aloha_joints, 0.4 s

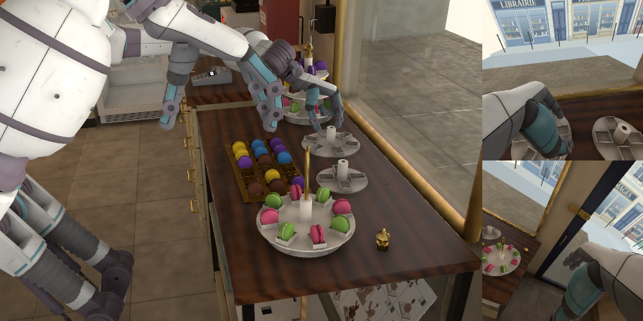R joints 57 79 23 114 86 -107 20, 503 -548 1303, -1 0 -100, 100 1 -1, 119, tips 21 -14 152, 30 130 154, 6 130 155. L joints 99 53 -75 110 48 -63 88, 802 153 967, 13 -42 -90, -96 -30 0, 28, tips 21 -25 153, 22 -91 155, 9 -54 93. Torso joints 427. Base. Camera 532 -1166 1563, 0 88 -47, 100 -2 -4
[1.732, 0.922, -1.302, 1.920, 0.832, -1.091, 1.540, 0.23, 0.021, -0.025, 0.153, 0.022, -0.091, 0.155, 0.009, -0.054, 0.093, 0.989, 1.383, 0.399, 1.989, 1.507, -1.873, 0.353, 1.00, 0.021, -0.014, 0.152, 0.030, 0.130, 0.154, 0.006, 0.130, 0.155, 0.427, 0.000, 0.000, 0.000]

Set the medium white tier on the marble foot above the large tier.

[1.665, 1.026, -1.262, 1.829, 0.899, -0.846, 1.499, 0.23, 0.021, -0.025, 0.154, 0.021, -0.091, 0.155, 0.009, -0.054, 0.092, 0.990, 1.387, 0.397, 1.987, 1.509, -1.872, 0.352, 1.00, 0.021, -0.014, 0.152, 0.030, 0.130, 0.154, 0.006, 0.130, 0.155, 0.426, 0.000, 0.000, 0.000]
